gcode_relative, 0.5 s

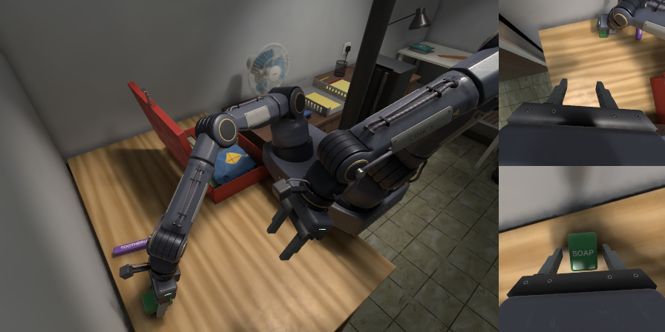R 692 10 31, 31 -5 -95, -16 -99 0, 76. L 447 201 320, 40 -13 -91, -30 -95 1, 55. Base. Camera 694 411 802, -46 -59 -66, -80 60 2

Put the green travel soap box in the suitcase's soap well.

T1 G91 G1 X0.2 Y-0.3 Z-0.1 A-0.1 B0.1 C0.0 S68.5
